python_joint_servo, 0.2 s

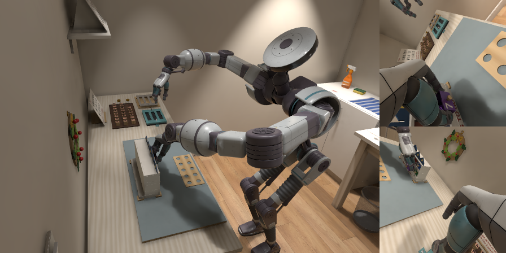R joints 148 90 -113 109 105 -54 -20, 642 -488 207, 6 4 -100, 82 57 8, 36, tips 22 19 153, 21 97 155, 9 55 93. L joints 130 32 -112 102 80 -29 -19, 766 -56 86, 42 1 -91, -2 100 0, 27, tips 23 -25 153, 22 -89 155, 9 -56 79. Torso joints 385. Base. Camera 972 1013 909, -29 -81 -51, -95 31 5
right.servo_j([2.581, 1.570, -1.970, 1.898, 1.825, -0.949, -0.352])
right.gripper.move(0.036)
right.move_thumb(0.022, 0.019, 0.153)
right.move_index(0.021, 0.097, 0.155)
right.move_middle(0.009, 0.055, 0.093)
left.servo_j([2.261, 0.552, -1.960, 1.787, 1.402, -0.501, -0.338])
left.gripper.move(0.027)
left.move_thumb(0.023, -0.025, 0.153)
left.move_index(0.022, -0.089, 0.155)
left.move_middle(0.009, -0.056, 0.079)
torso.move(0.385)
base.move(0.000, 0.000, 0.000)

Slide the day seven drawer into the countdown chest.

right.move_middle(0.009, 0.054, 0.092)
left.servo_j([2.260, 0.552, -1.959, 1.785, 1.401, -0.501, -0.341])
left.gripper.move(0.012)
left.move_thumb(0.023, -0.039, 0.151)
left.move_index(0.023, -0.076, 0.152)
